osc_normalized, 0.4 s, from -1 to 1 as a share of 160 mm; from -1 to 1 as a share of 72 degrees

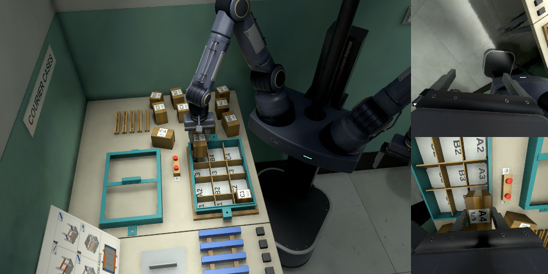R 368 -324 134, 0 0 -100, 64 -77 0, 53. L 289 333 311, 0 0 -100, 0 -100 0, 110. Base. Camera 1108 196 1135, -56 -37 -74, -55 84 0

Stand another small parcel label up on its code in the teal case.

[0.002, 0.000, -0.011, 0.000, 0.000, 0.000, 0.10, 0.000, 0.000, 0.000, 0.000, 0.000, 0.000, -1.00, 0.000, 0.000, 0.000]
